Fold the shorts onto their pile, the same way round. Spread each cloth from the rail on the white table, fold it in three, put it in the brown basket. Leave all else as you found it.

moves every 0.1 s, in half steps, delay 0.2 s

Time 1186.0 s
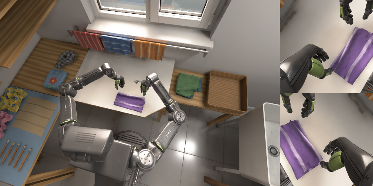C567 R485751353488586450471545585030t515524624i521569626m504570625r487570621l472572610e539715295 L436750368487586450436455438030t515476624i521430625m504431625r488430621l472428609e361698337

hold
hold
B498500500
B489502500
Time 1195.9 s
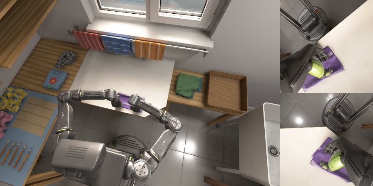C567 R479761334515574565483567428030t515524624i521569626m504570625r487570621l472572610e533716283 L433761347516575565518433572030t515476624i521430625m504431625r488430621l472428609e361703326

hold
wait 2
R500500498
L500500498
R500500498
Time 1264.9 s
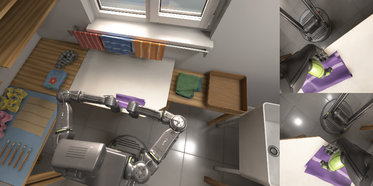C567 R476763322516574565482567428029t515525624i521568625m504568625r488569622l472570609e537702283 L432762335515574565518433572028t515475624i521432625m504432625r488431622l473429609e360700326

R497500484 L497500484m499500501
R497500486m500501501 L497500486
R497500486 L497500486
R497500484 L495500486m500498501
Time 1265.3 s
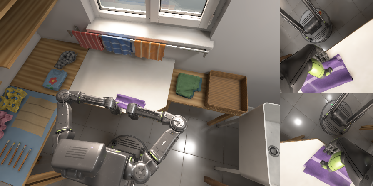C567 R475763319516574565482567428028t515525624i521568625m504568625r488569622l472570609e537702283 L431762332515574565518433572027t515475624i521432625m504433625r488431622l473429609e360700326

R497500486 L495498486
R497500492 L497498490m500497500
Rm500502501 Lm500499499
Ri500502501 Lm500500499
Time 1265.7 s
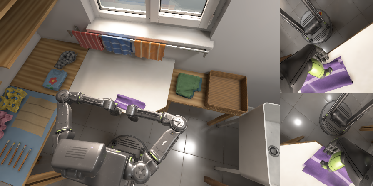C567 R475763316516574565482567428028t515525624i521567625m504567625r488569622l472570609e537703282 L431763329515574565518433572028t515475624i521432625m504431626r488431622l473429609e359701326

hold
R500498498
R500492498i500503500 L502490500
R500486500m500503500 L502482504
R500482502m500501500 L503480508
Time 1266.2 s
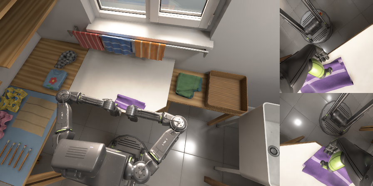C567 R475763316516575565482567428029t515525624i521568626m504568626r488569622l472570609e537702282 L431762329515574565518433572028t515475624i521432625m504431625r488431622l473429609e359700326

R500482504i500499500 L503480514
R503488510m500499500 L506486524
R503492514 L509494535
R503496516 L510496539
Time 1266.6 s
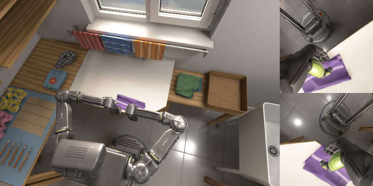C567 R475760317516575565482567428029t515525624i521569626m504569626r488569622l472570609e537701282 L432758333515574565518433572028t515475624i521432625m504431625r488431622l473429609e360699326

R503498514 L509498535
R503504508 L506506526
R500510504 L503514514
R500514500 L501518506
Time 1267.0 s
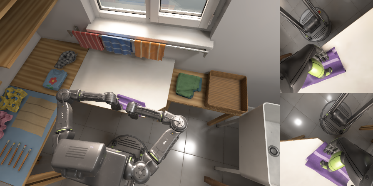C567 R476760321516575565482567428029t515525624i521568626m504569626r488569622l472570609e537701283 L434759341515575565518433573028t515475624i521432625m504431625r488431622l473429609e361699327

R500512500 L500518502
R500506500 L500510500
R500502498
Lm500498501
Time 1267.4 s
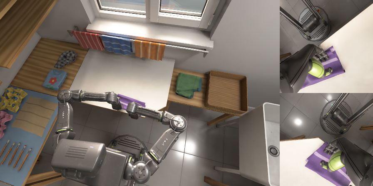C567 R476763321516575565482567428028t515525624i521568626m504568625r488569622l472570609e537702283 L434762342515575565518433572027t515475624i521432625m504434624r488431622l473429609e362701327

Rm500501500 Lm500497502
hold
Rm500502500
Lm501496501
L498500500
Rm500503501 Lm500495501
L498500498
Lm500495501
L500498498
Rm499503501 Lm500495501
Rm499504501 Lm500495501
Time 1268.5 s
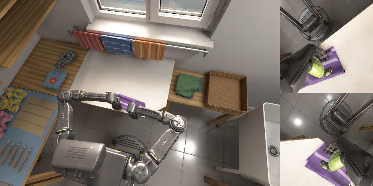C567 R476763321516575565482566428028t515525624i521568626m504567625r488569622l472570609e537703283 L434762342516575565518433573027t515475624i521432625m504433625r488431622l473429609e361701327

hold
Rm500504501
hold
L498500496
R498500496 L497500492m499496501
R497500494m500504501 L497500486
L495500484
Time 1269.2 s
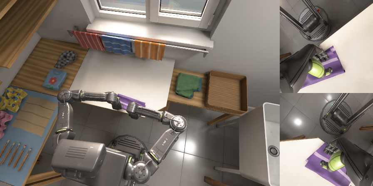C567 R476763321516575565482566428028t515525624i521568626m504568625r488569622l472570609e537703283 L434762342515574565518433572028t515475624i521432625m504431625r488431622l473429609e361701327

R499500494 L495500484500500500500
R499500492 L495500484m500497501
R497500492 L495500484
R497500492m500505502 L495500484
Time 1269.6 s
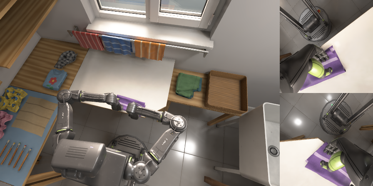C567 R476763320516575565482567428028t515525624i521568626m504568625r488569622l472570609e537703283 L433762339516574565518433572028t515475624i521432625m504431626r488431622l473429609e361701326

R499500492 L497500484
R499500494 L497500484
R499502494m500504501 L495500484
R497500492 L495500484
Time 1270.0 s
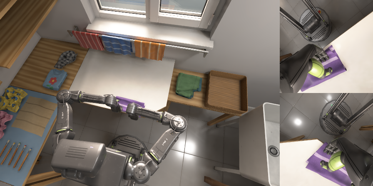C567 R475763319516575565482567428029t515525624i521568626m504569626r488569622l472570609e537703283 L433762336516574565518433572028t515475624i521432625m504431626r488431622l473429609e360701326

R497500492m500504500 L497500484
R499500494 L497500484m501497500
R499500492 L495500484
R499500492 L495500484
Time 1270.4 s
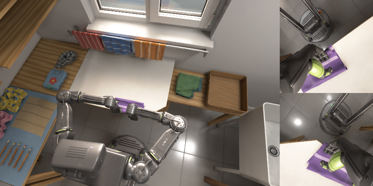C567 R475763318516575565482567428029t515525624i521568626m504569626r488569622l472570609e537703283 L432762334516574565518433572028t515475624i521432625m504431626r488431622l473429609e360701326

R497500494 L497500484
R497500494 L497500484m500497501
R499500494 L497500484
R500500496m500502501 Lm499498501
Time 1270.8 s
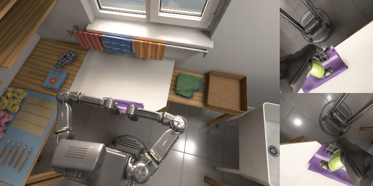C567 R475763317516575565482567428029t515525624i521568626m504569625r488569622l472570609e537703282 L431762331516574565518433572028t515475624i521432625m505431625r488431622l473429609e359701326

hold
Lm499499500
hold
R500498500t500494500i500507500m500509500r500507500l500507500 L500496500t500506500i500493500m500493500r500494500l500493500
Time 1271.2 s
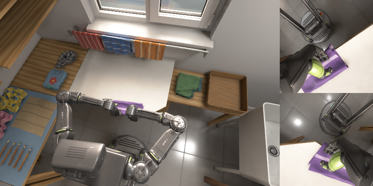C567 R475763316516575565482567428029t515525624i521568625m504569625r488569622l472570609e537703282 L431762329516575565518433572028t515475624i521432625m504431625r488431622l473429609e359701326

R500488500504498498500t500482500i500519500m500524499r500518500l500519500 L500486502504500498500t500518500i500482500m500478499r500486500l500482500
R500478498506498497500i500519500m500527499r500518500l501516500 L498478504506500497500t500518500i500482500m500475499r500485500l500485500
R499476494506500497500i500516499m500523498 L498476498506500497500m500479498r500487500
R499480492506500497500i500510499m500514498r500504500l500503499 L497480492506500499500m500487499l500498500
R497484488506500499500i500503499m500499500 L497486486506500499500m501500500
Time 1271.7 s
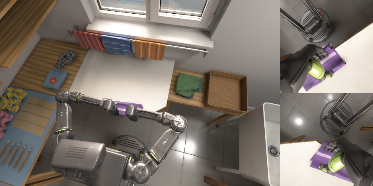C567 R475760316516573567483568429064t515509624i521585626m504591625r488586622l473588610e537701282 L431759330516573567517431571063t515491624i521415625m504410625r487417622l473413609e358700326

R494490482506500499500i500498500m500491501 L496490482506500497500m500508501l500498500
R494492480506500497500i500496501m500490502 L496492480506500497500m500510501
R494492478506500497500m500493501 L494492480506500499500
R496492480506500499500 L494492480504500500500
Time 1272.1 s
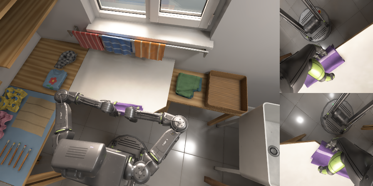C567 R474757314517570570484572432069t515506624i521589625m504592624r488588622l472590609e537700283 L430756327517569570516428568068t515494624i521413625m504408625r487412622l473411609e358699326

R496494480506500499500 L496492480504500498500
R496494478506500497500 L496492480506500497500
R494494480 L494494480506500499500
R495500484504500500500 L496502482506500499500
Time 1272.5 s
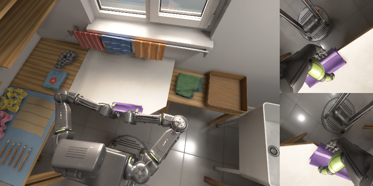C567 R473756310517566573485575435066t515506624i521587626m504587625r488588622l472590609e537700283 L429755323518567572515425565066t515494624i521413625m504412625r487412622l473411609e358698326

R497510488506500499500 L499510486
R497516488506500499500 L497516488504500500500
R497518488506500499500 L497518490506500497500
R497518490506500497500 L499518490506500497500
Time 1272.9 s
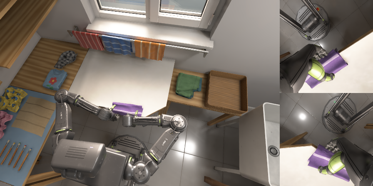C567 R472757307518563575485577438066t515506624i521587626m504587625r488588622l472590609e536701283 L428756320518564575515423562066t515494624i521413625m504412625r487412622l473411609e359699326

R497518490504500498500 L499518490506500499500
R499520492504500498500 L499518492506500499500
R502520498506500499500 L500518496
R500520500506500499500 L498518500504500498500
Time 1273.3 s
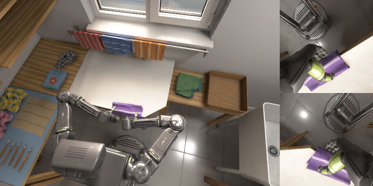C567 R472761306519560577486580441066t515506624i521587626m504587625r488588622l472590609e535703284 L428760319519560577514420559066t515494624i521413625m504412625r487412622l473411609e360702326

R500518500506500499500 L500518500506500497500
R500516502506500497500 L500518502506500499500
R503514506506500497500 L500516504506500499500
R503512510 L501510510506500497500
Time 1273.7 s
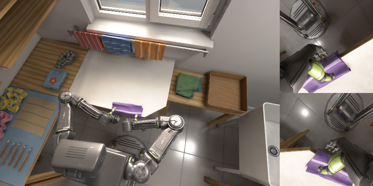C567 R472766306519556580487583445066t515506624i521587626m504587625r488588622l472590609e534707284 L428765319520557580513418555066t515494624i521413625m504412625r487412622l473411609e361706326

R503508514504500500500 L503506514506500497500
R503504516506500499500 L503504516506500499500
R505500516506500499500 L505502516
R505496516506500497500 L505496516504500500500
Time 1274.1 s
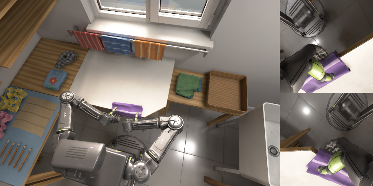C567 R473768309520553582488585448066t515506624i521587626m504587625r488588622l472590609e535709284 L429767322520553582512415552066t515494624i521413625m504412625r487412622l473411609e361707326

R503492516506500497500 L503492514506500497500
R501494508 L501494508
hold
L500498500
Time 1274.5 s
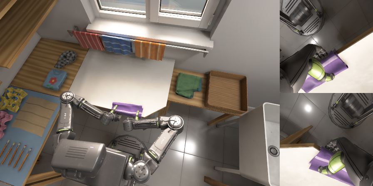C567 R474768312521550584489587452066t515506624i521587626m504587625r488588622l472590609e535708284 L430767325520550584511413549066t515494624i521413625m504412625r487412622l473411609e360707326

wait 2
R500502496 L500500496
R497504492 L499502494
R497506490500500502500 L499506492
R497506492 L497508490500502502500
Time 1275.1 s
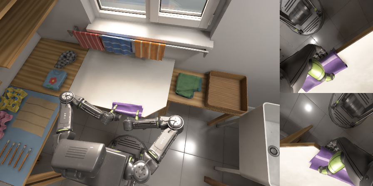C567 R474768312521550584489587451066t515506624i521587626m504587625r488588622l472590609e534708284 L430767325520550584511413549066t515494624i521412625m504412625r487412622l473411609e361707326

R499506492 L497508492
R500508496 L500508496
R500510498 L500510498
R500510500 L500510498
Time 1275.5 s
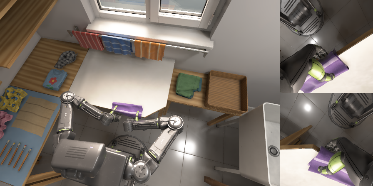C567 R473770311520550584488587452066t515506624i521587626m504587625r488588622l472590609e535710284 L429769324521550584512413549066t515494624i521412625m504412625r487412622l473411609e361708326

R500508500 L500508500
R500508500 L500508502
R500510502 L500510502
R500510502 L500510502
